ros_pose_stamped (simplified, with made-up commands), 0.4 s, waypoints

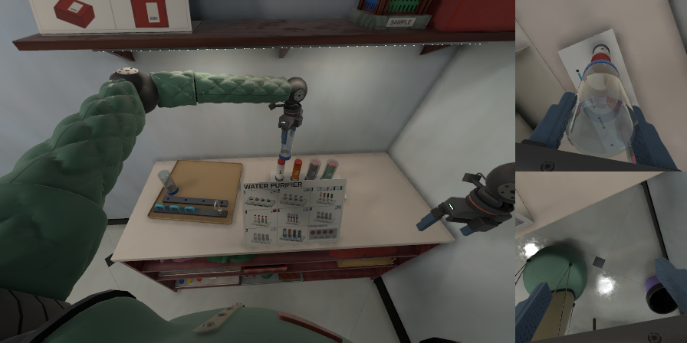R 438 -500 316, 0 0 -100, 0 -100 0, 110. L 808 -50 323, 0 0 -100, 85 -53 0, 56. Base. Head 7 47. Camera 142 4 818, 67 8 -74, 12 -99 0
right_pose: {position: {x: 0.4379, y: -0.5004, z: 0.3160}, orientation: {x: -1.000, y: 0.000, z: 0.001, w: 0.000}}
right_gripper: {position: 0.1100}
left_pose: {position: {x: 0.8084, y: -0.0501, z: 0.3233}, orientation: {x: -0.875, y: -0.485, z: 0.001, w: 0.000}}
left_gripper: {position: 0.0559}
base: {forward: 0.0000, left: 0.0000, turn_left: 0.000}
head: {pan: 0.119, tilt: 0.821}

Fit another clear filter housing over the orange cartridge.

right_pose: {position: {x: 0.4378, y: -0.5007, z: 0.3156}, orientation: {x: -1.000, y: 0.000, z: 0.001, w: 0.000}}
left_pose: {position: {x: 0.8144, y: -0.1144, z: 0.3133}, orientation: {x: -0.800, y: -0.601, z: -0.001, w: -0.002}}
left_gripper: {position: 0.0419}
